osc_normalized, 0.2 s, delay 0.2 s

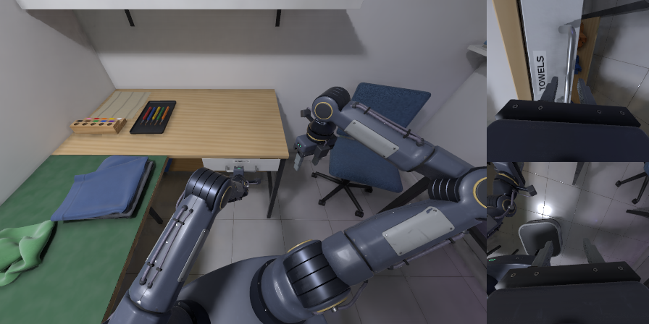R 340 -362 1003, 0 0 -100, -1 -100 0, 60. L 601 -208 715, 80 -29 -53, -49 19 -85, 39. Base. Head -20 49. Camera 46 -29 1461, 62 -22 -75, -34 -94 0

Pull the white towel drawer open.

[0.000, 0.000, 0.000, 0.000, 0.000, 0.000, -0.09, 0.000, -0.002, 0.004, 0.000, 0.000, 0.000, 0.30, 0.000, 0.000, 0.000, 0.000, 0.000]
